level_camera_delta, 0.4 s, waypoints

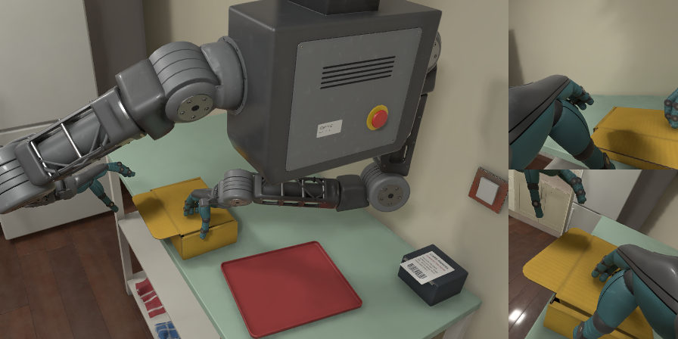R -124 772 943, -25 97 -2, -50 -11 86, 80, tips 15 0 124, 21 94 126, 4 95 125, -13 95 122. L -332 720 1007, 65 72 24, -24 50 -83, 94, tips 15 8 124, 21 -101 125, 4 -102 125, -12 -102 122. Base. Camera 865, 2 53 85, 100 -5 0

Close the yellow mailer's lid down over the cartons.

R499500500500500500499t500500500i500499500m500499500r500500500 L504509477510520528499t500500500i500501501m500500500r500501500 B500500500
